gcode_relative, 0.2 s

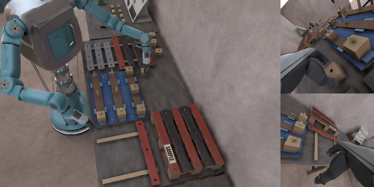R 580 -360 147, 0 0 -100, 98 20 0, 82, tips 15 -2 125, 21 95 126, 4 95 126. L 585 289 62, 0 0 -100, -66 75 0, 65, tips 16 -7 125, 21 -86 125, 4 -86 126. Base. Camera 1136 -761 1245, -30 55 -78, 85 53 5

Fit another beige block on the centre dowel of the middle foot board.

T1 G91 G1 X0.0 Y0.0 Z0.0 A0.0 B0.0 C0.0 S82.3
T2 G91 G1 X0.2 Y-0.4 Z-16.3 A0.0 B0.0 C0.0 S43.2
T2 M100 (thumb) 0.1 -5.9 0.0
T2 M100 (index) 0.0 6.8 0.0
T2 M100 (middle) 0.0 7.2 0.0
